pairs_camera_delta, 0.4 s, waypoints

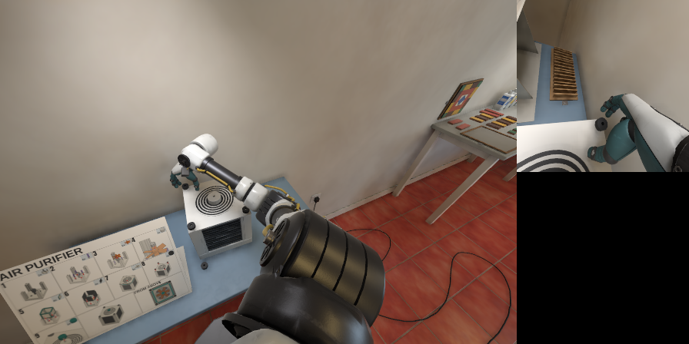R -281 56 786, 0 74 67, -97 -17 19, 69, tips 15 6 125, 24 92 125, 6 88 125, -10 41 61, -22 40 55. Base. Head -64 42. Camera 795, 0 -74 -67

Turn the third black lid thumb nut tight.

position x=+7 y=-3 z=+1 rotation rx=+0.0 ry=-12.4 rz=-11.4 grip=+1 thumb thumb_x=+0 thumb_y=-2 thumb_z=+0 index index_x=+0 index_y=-3 index_z=+0 middle middle_x=+0 middle_y=+1 middle_z=+0 ring ring_x=+0 ring_y=+0 ring_z=+3 little little_x=+1 little_y=+0 little_z=+3 | base forward=+0 left=+0 turn_left=+0.0 | head pan=+0.1 tilt=+0.0
